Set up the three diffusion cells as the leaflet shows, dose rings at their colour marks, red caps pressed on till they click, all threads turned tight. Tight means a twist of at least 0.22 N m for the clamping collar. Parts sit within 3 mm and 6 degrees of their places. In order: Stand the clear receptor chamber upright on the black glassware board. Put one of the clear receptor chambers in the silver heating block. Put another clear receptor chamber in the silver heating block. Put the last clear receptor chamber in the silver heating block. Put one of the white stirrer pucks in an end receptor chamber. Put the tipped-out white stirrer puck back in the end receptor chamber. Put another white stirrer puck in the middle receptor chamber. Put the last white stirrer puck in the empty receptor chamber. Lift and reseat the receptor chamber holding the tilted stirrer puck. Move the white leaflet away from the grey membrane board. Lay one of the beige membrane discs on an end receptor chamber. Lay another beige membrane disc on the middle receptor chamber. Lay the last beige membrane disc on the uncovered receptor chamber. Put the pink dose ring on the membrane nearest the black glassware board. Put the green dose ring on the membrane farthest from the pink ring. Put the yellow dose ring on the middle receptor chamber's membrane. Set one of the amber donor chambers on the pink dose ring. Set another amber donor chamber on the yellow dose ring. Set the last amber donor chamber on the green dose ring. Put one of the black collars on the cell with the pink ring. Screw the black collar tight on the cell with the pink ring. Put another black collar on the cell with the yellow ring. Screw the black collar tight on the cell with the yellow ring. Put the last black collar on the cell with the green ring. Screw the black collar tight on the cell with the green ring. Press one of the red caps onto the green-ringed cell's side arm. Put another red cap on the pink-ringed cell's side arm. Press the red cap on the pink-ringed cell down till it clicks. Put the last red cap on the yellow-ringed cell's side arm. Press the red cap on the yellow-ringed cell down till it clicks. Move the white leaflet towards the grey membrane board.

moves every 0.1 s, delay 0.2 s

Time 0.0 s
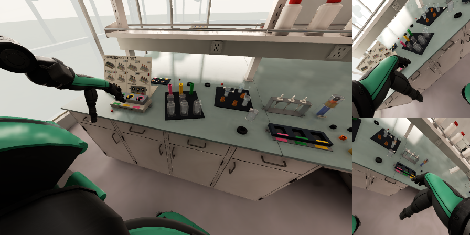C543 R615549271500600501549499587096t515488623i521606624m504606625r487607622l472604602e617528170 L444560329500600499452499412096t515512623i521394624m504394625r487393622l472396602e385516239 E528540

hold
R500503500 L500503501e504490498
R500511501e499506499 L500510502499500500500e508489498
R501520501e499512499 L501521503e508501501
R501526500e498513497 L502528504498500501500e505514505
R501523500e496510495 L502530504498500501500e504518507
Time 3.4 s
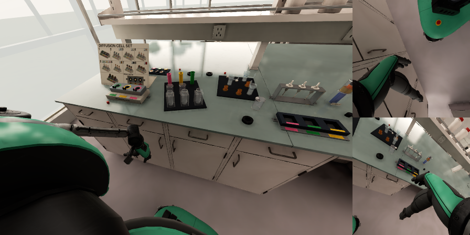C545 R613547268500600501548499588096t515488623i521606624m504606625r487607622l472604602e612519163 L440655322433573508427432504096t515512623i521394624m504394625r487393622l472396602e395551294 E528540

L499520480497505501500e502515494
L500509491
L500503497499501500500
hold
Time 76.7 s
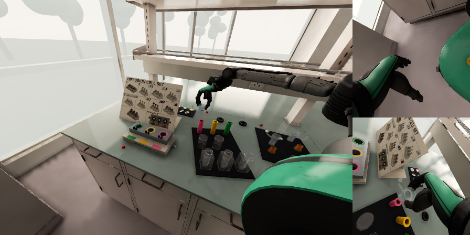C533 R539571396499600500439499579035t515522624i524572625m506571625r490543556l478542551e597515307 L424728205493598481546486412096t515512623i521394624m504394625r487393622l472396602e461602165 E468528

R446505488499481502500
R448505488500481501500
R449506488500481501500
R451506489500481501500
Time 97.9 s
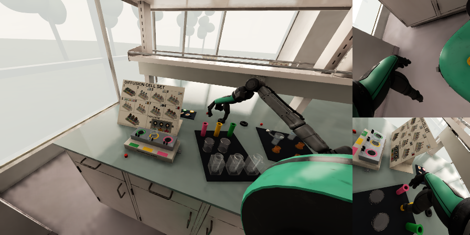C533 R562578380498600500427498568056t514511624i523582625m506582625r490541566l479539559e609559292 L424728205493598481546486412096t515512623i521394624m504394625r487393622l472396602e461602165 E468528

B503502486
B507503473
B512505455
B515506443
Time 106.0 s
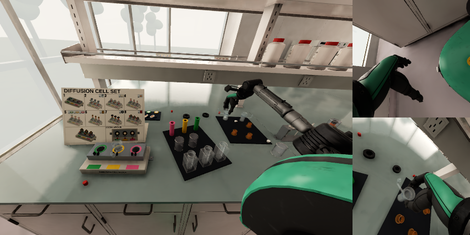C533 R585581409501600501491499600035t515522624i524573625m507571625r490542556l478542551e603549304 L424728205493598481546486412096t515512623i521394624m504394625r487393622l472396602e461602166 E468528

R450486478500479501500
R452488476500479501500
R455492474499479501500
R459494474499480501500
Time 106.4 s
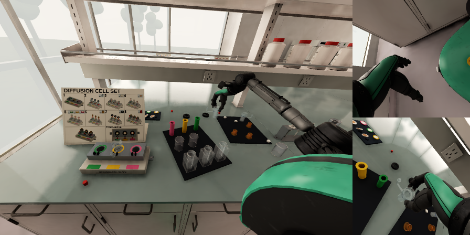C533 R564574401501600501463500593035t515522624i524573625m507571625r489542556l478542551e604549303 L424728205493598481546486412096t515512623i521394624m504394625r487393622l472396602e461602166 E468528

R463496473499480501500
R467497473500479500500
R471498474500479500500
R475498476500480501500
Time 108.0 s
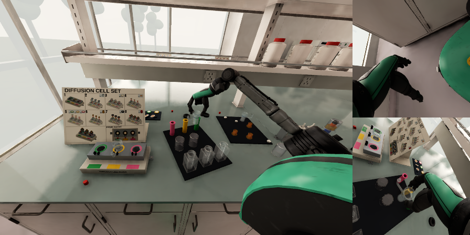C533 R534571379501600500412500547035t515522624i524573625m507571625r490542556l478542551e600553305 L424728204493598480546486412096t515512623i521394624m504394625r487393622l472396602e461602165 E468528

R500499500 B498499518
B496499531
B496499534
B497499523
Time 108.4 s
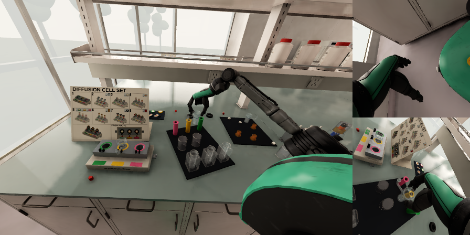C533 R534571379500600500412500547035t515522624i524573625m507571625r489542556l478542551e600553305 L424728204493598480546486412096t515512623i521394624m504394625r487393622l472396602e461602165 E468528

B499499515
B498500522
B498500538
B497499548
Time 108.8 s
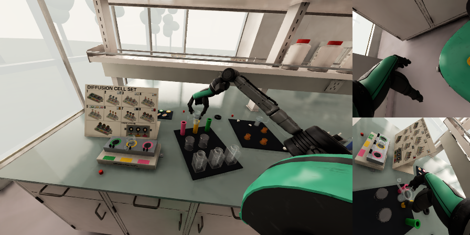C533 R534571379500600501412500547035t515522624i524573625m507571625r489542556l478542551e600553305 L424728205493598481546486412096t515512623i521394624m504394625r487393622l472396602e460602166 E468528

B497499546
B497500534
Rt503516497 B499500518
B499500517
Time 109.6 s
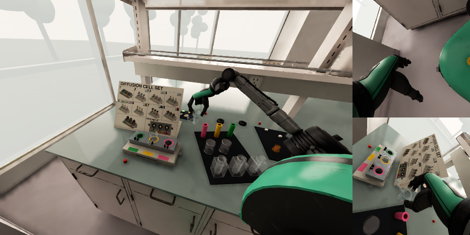C533 R534571379500600500412500547035t516522624i524573625m507570625r489542556l478542551e601553304 L424728205493598481546486412096t515512623i521394624m504394625r487393622l472396602e460602166 E468528

B498500548
B499500531
B499500516
B499500517
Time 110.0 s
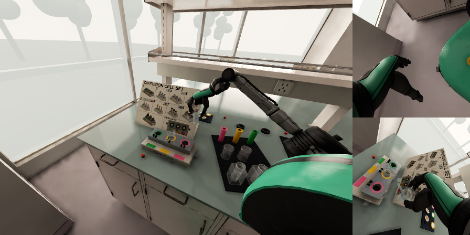C533 R535571379501600500412500547035t516522624i524573625m507570625r489542556l478542551e601553305 L424728205493598481546486412096t515512623i521394624m504394625r487393622l472396602e460602166 E468528

B499500531
B498500548
Rt501517497m499494499 B498500559
B498500564
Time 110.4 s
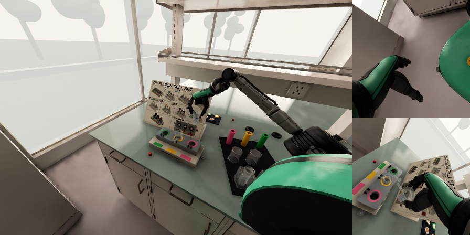C533 R534571379500600500412500547035t516522624i524573625m507570625r489542556l478542551e600553305 L424728205493598481546486412096t515512623i521394624m504394625r487393622l472396602e461602166 E468528

B498500561
B498500552
B498500537
B499501518
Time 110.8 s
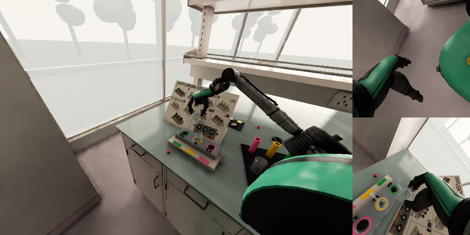C533 R535571379501600500412500547034t516522625i524573625m506570625r489542556l478542551e602553304 L424728205493598481546486412096t515512623i521394624m504394625r487393622l472396602e460602166 E468528

hold
Rt500517496
hold
hold
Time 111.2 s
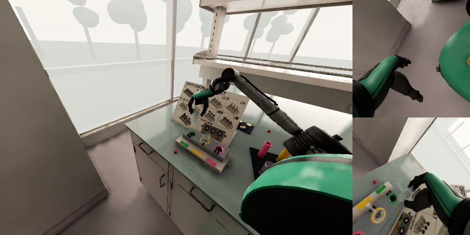C533 R535571379501600500412500547034t515522625i524573625m506570625r489542556l478542551e600553306 L424728205493598481546486412096t515512623i521394624m504394625r487393622l472396602e461602166 E468528

hold
hold
R499506499499496501500
R498513498499491502500
R497517497498487503500
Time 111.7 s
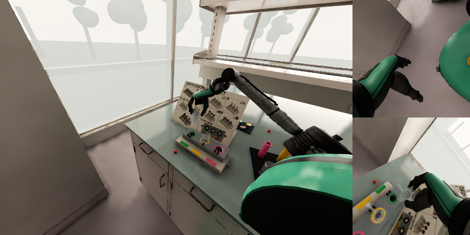C533 R534571379500600500412500547034t514522625i524573625m506570625r489542556l478542551e600553305 L424728205493598481546486412096t515512623i521394624m504394625r487393622l472396602e461602166 E468528

R497515497498485503500t503516496i498489498
R496514497497487503500t502511498i499492499m501496499r500501499
R497513498498490502500
R499509499499494501500i499492498
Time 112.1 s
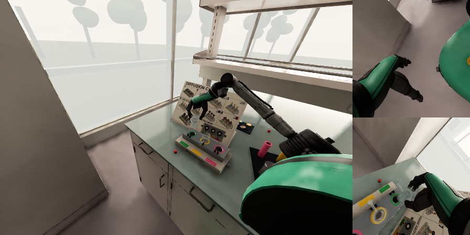C533 R533577378497600498405498532034t514522625i524573625m506570625r490542556l478542551e598557306 L424728205493598481546486412096t515512623i521394624m504394625r487393622l472396602e461602165 E468528

R500505499499497501500t502513497i499491498m500495498
R500502499t502515496m499494498
R500501500500499500500t502517496i499490498
Rm500494498
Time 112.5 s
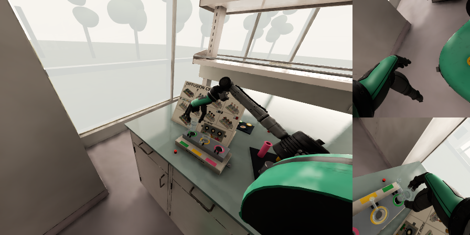C533 R533581377495600495403496522035t515521625i524572625m507570625r490543555l478542551e596560307 L424728205493598481546486412096t515512623i521394624m504394625r487393622l472396602e461602165 E468528

hold
hold
hold
hold
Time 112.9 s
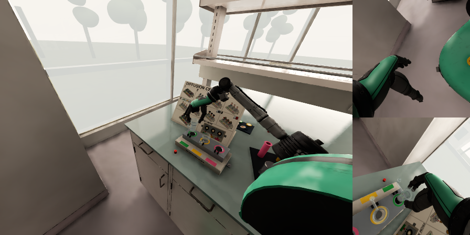C533 R533582377495600495402496521034t515522624i524572626m507570625r490543555l478542551e595560307 L424728205493598481546486412096t515512623i521394624m504394625r487393622l472396602e461602166 E468528

R499499500
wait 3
R500501500
R500503500
R501505500500499500500
R501506501
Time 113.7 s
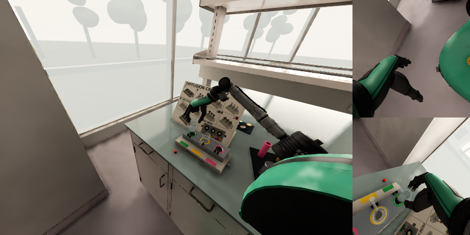C533 R532582377495600495402496521034t515522624i524572626m507570625r490543555l478542551e595560307 L424728205493598481546486412096t515512623i521394624m504394625r487393622l472396602e461602166 E468528

R501505501500499500500
R501505501500499500500
R501505500500498500500
R500506500
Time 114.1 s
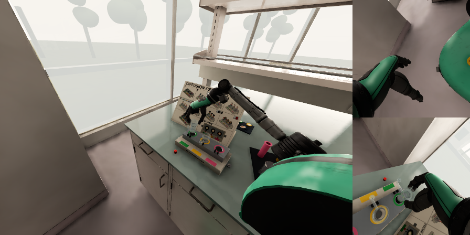C533 R533584377495600495402496520034t515522624i524572626m507570625r490543555l478542551e595561307 L424728205493598481546486412096t515512623i521394624m504394625r487393622l472396602e461602165 E468528

R500506500
R500505500
R500505500
R500505500
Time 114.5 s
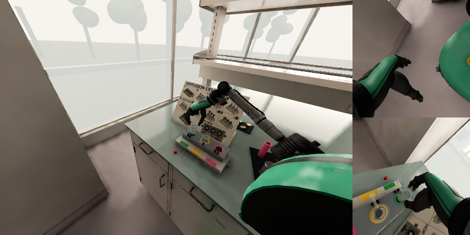C533 R533587378495600495402496518034t515522624i524572626m507570625r490543555l478542551e595562307 L424728205493598481546486412096t515512623i521394624m504394625r487393622l472396602e461602165 E468528

R500506500
R500505500
R500505500
R500505500
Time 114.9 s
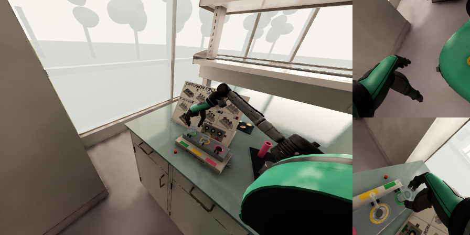C533 R533589378495600495402496518034t515522624i524572626m507570625r490543555l478542551e595562307 L424728205493598481546486412096t515512623i521394624m504394625r487393622l472396602e461602166 E468528

R500506500
R500506500
R500506500
R500505500
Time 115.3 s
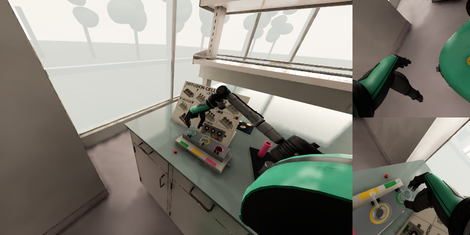C533 R533591378495600495402496518034t515522624i524572626m507570625r490543555l478542551e595563306 L424728205493598481546486412096t515512623i521394624m504394625r487393622l472396602e461602166 E468528

R500505500
R500505500
R500505499
R500505499
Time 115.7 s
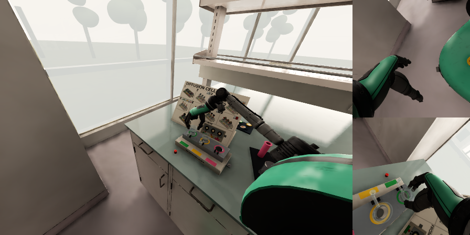C533 R533594378495600495402496518034t515522624i524572626m507570625r490543555l478542551e595564306 L424728205493598481546486412096t515512623i521394624m504394625r487393622l472396602e461602166 E468528

hold
hold
R500500500
hold
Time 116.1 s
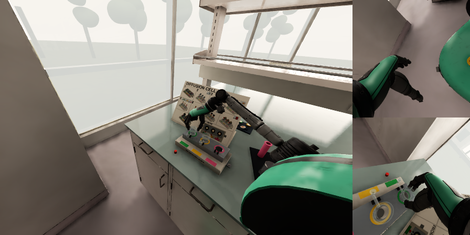C533 R533595378495600495402496519034t515522624i524572626m507570625r490543555l478542551e595564306 L424728205493598481546486412096t515512623i521394624m504394625r487393622l472396602e461602166 E468528

R500500500
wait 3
Rt501512498i499493498m500496499
Rt500503500i500498500m500499500
Rt500499500i500501500m500501500
Rt500499500i500501500m500501500
Rt500498500i500502500m500502500
Rt500498500i500502500m500502500
Rt500494500i500506500m500507500r500499502l500499501
Rt500492500i500508500m500509500r500498504l500499503
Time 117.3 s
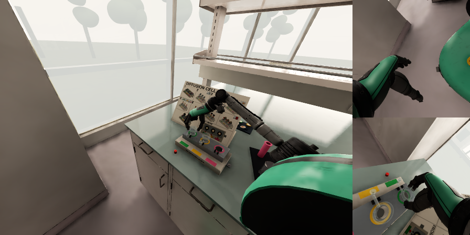C533 R533595378495600495402496518040t515519625i524575626m507572625r490543555l478542551e595564306 L424728205493598481546486412096t515512623i521394624m504394625r487393622l472396602e461602166 E468528

Rt500494500i500506500m500508500r501497505l500498503
Rr500499506l501498506
Rr500500503l501499503
Rr500500502l501500503
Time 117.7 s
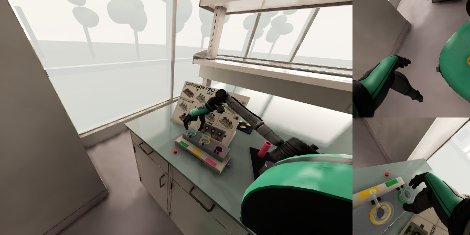C533 R533595378495600495402496518055t515512625i524582626m507582625r490540560l478540554e595564306 L424728205493598481546486412096t515512623i521394624m504394625r487393622l472396602e461602166 E468528

R500498500r500500502
R500492500l501499502
R500486500r500500502l500500502
R500482500r500500502
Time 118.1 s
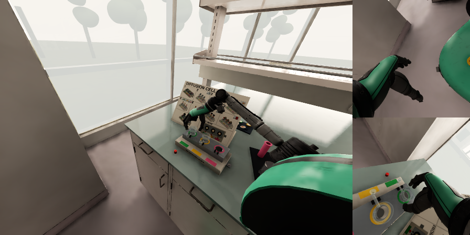C533 R533594378495600495402496518056t515511625i524583626m507583625r490540564l479539558e595564306 L424728205493598481546486412096t515512623i521394624m504394625r487393622l472396602e461602166 E468528

R501481500500501500500l500500501
R505484500500503500500
R511488502501506499500
R522496507501510499500
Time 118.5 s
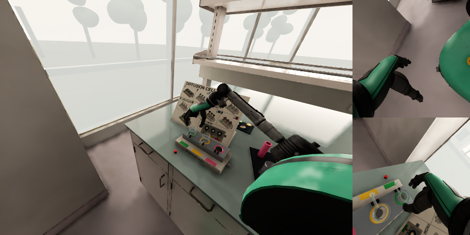C533 R534587378495600495402496520056t515511625i524583626m507583625r490540566l479539560e595562306 L424728205493598481546486412096t515512623i521394624m504394625r487393622l472396602e461602166 E468528

R530502511501511499500
R527501512501510499500
R518497510501507499500
R508496505501504499500
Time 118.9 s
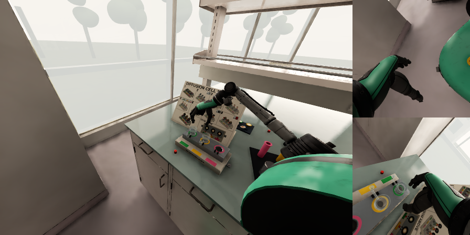C533 R544586382496600497406497534057t515511625i524583626m507583625r490540566l479539560e600559303 L424728205493598481546486412096t515512623i521394624m504394625r487393622l472396602e461602166 E468528

hold
hold
B499500499
B493497496
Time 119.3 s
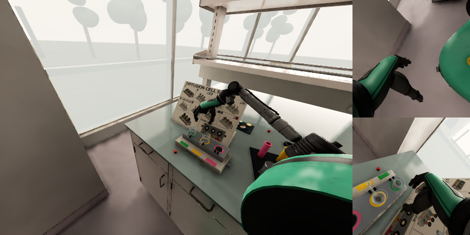C533 R546586383497600498407498537057t515511625i524583626m507583625r490540566l479539560e601558303 L424728205493598481546486412096t515512623i521394624m504394625r487393622l472396602e461602166 E468528

B481492491
B469487485
B459484480
B454482477
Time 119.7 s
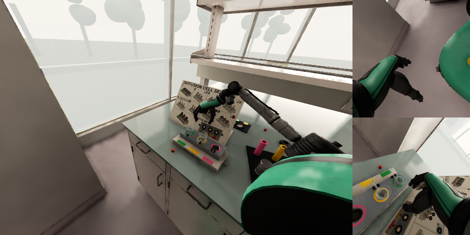C533 R546586382498600498407499537057t515511625i524583626m507583625r490540566l479539560e602557302 L425728204493598480546485412096t515512623i521394624m504394625r487393622l472396602e462602164 E468528

B452481476
B455482477
B461484481
B471488486
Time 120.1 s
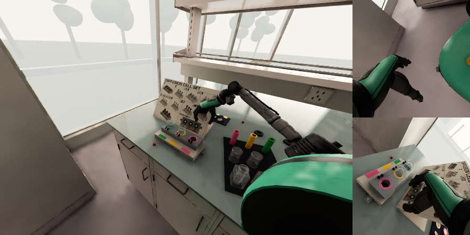C533 R546585383497600498407498537057t515511625i524583626m507583625r490540566l479539560e601558303 L424728205493598481546486412096t515512623i521394624m504394625r487393622l472396602e460602166 E468528

B483493492
B491496496
B489494496
B480489493
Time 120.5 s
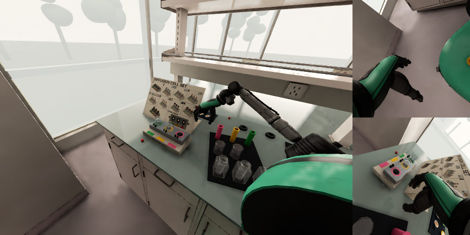C533 R546585383496600499407497537057t515511625i524583626m507583625r490540566l479539560e600558304 L423728205492598481546486412096t515512623i521394624m504394625r487393622l472396602e459602167 E468528

B470484489
B462480486
B457478484
B457477484
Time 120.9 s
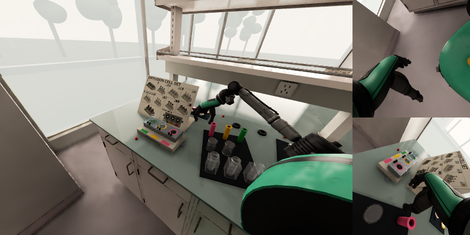C533 R546586383497600498407498537057t515511625i524583626m507583625r490540566l479539560e601558303 L424728205493598481546486412096t515512623i521394624m504394625r487393622l472396602e461602165 E468528

B460479486
B465481488
B473486490
B483491493
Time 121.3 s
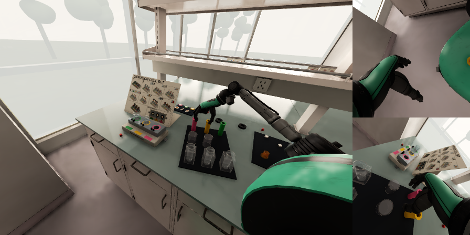C533 R546586383497600498407498537057t515511625i524583626m507583625r490540566l479539560e601558303 L424728205493598481546486412096t515512623i521394624m504394625r487393622l472396602e460602166 E468528

B492496497
B491494498
B484489497
B474483495
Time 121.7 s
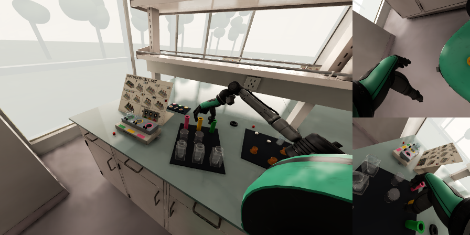C533 R546586383497600498407498537057t515511625i524583626m507583625r490540566l479539560e602558302 L425729204493598481546486412096t515512623i521394624m504394625r487393622l472396602e462602165 E468528

B466479493
B461476492
B460475492
B462476493
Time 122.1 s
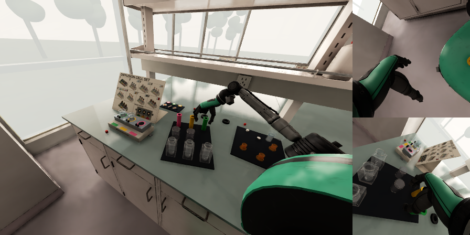C533 R546585383497600498407498537057t515511625i524583626m507583625r490540566l479539560e601558303 L424728205493598481546486412096t515512623i521394624m504394625r487393622l472396602e460602166 E468528

B465478493
B472482494
B480488496
R498500501
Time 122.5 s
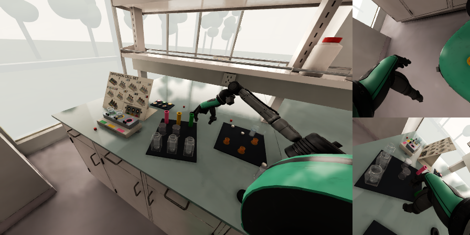C533 R546586383497600498407498537057t515511625i524583626m507583625r490540566l479539560e599558304 L424728205493598481546486412096t515512623i521394624m504394625r487393622l472396602e459602166 E468528

hold
hold
hold
hold
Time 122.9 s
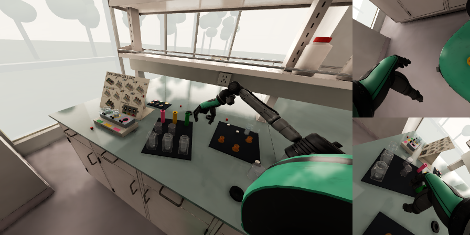C533 R546585383497600498407498537057t515511625i524583626m507583625r490540566l479539560e601558303 L424728205493598481546486412096t515512623i521394624m504394625r487393622l472396602e461602166 E468528

hold
hold
hold
R502495501500505500500
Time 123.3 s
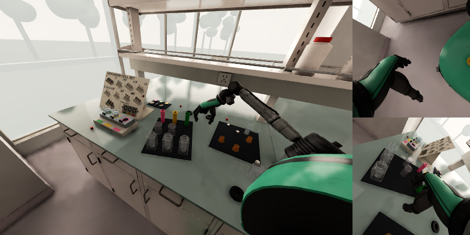C533 R546586383497600498407498537057t515511625i524583626m507583625r490540566l479539560e601558303 L424728205493598481546486412096t515512623i521394624m504394625r487393622l472396602e460602166 E468528

R508490502500510500500
R521485506500515499500
R534484510500518499500
R545486513500519499500
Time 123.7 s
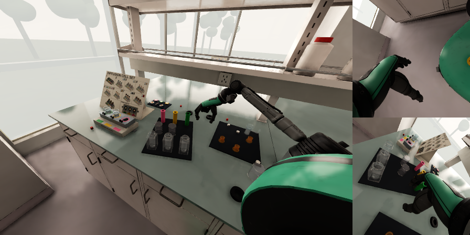C533 R550582384497600499412498548057t515511625i524583626m507583625r490540566l479539560e604555301 L424728205493598481546486412096t515512623i521394624m504394625r487393622l472396602e461602166 E468528

R552490514500519499500
R556494514500518499500
R557498513500517499500
R557502513500516499500
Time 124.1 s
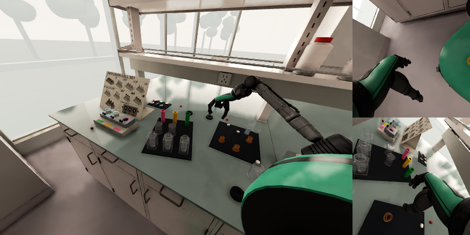C533 R567578389497600500426498568057t515511625i524583626m507583625r490540566l479539560e607554298 L424728205493598481546486412096t515512623i521394624m504394625r487393622l472396602e461602166 E468528

R557505512500515499500
R557509511500516498500
R556513510500516498500
R555517509500517498500
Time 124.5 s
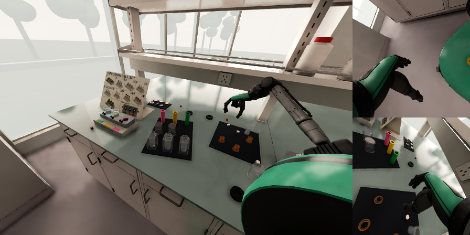C533 R594579394498600500446499584057t515511625i524583626m507583625r490540566l479539560e608556296 L424728205493598481546486412096t515512623i521394624m504394625r487393622l472396602e461602166 E468528

R554520508500518499500
R551523507500519499500
R546524506500519498500e501498500
R534521505500516498500e501498500
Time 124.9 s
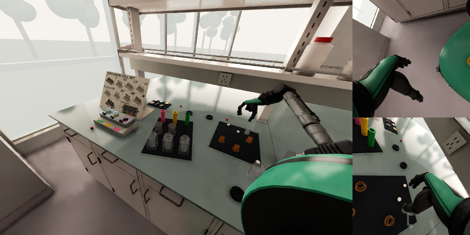C533 R613586397498600500466499594057t515511625i524583626m507583625r490540566l479539560e608556295 L424728205493598481546486412096t515512623i521394624m504394625r487393622l472396602e461602166 E468528

R522516503500512499500e501499501
R512510502500507499500
R506505501500504499500
hold
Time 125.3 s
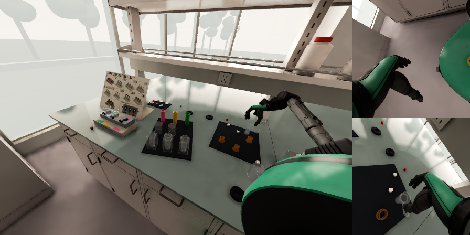C533 R626593398499600500486500599057t515511625i524583626m507583625r490540566l479539560e608555295 L424728205493598481546486412096t515512623i521394624m504394625r487393622l472396602e461602165 E468528

hold
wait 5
R500500500
hold
hold
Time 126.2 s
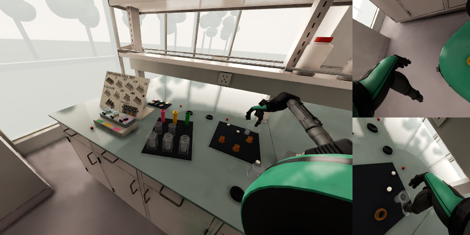C533 R627594399500600500488500599057t515511625i524583626m507583625r490540566l479539560e608555295 L424728205493598481546486412096t515512623i521394624m504394625r487393622l472396602e461602165 E468528

hold
R500507499
R500515499
R500518499
R500514500
R500509500
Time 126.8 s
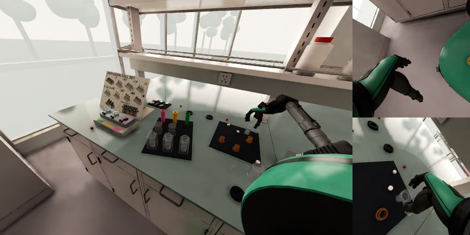C533 R627598398500600500488500599057t515511625i524583626m507583625r490540566l479539560e608556295 L424728205493598481546486412096t515512623i521394624m504394625r487393622l472396602e461602165 E468528

R500505500
hold
hold
hold
